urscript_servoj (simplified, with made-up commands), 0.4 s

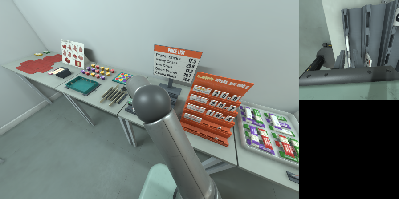R joints -67 41 -20 85 16 57 -48, 391 473 95, 0 -1 -100, 100 1 0, 22. Torso joints 533. Base. Camera 5 184 684, 62 28 -73, 42 -91 0
servoj([-1.1658, 0.7203, -0.3552, 1.4797, 0.2747, 0.9959, -0.8352])
rq_move(204)
set_torso([0.533])
set_base([0.000, 0.000, 0.0000])

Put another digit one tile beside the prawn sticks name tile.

servoj([-1.1827, 0.7916, -0.3581, 1.4535, 0.3106, 0.9536, -0.8343])
